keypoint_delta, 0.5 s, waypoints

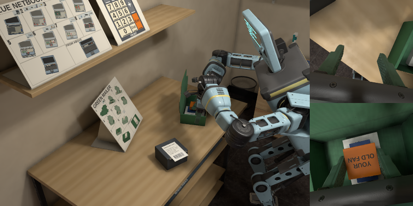R 207 1008 1493, -46 88 11, 23 0 97, 56. L 193 933 1269, -18 98 2, 15 1 99, 65. Base. Camera 1075, -1 55 83, 100 2 0

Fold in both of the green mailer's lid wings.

R502501500494499478504500521 L496499499507499506497502508 B500500500
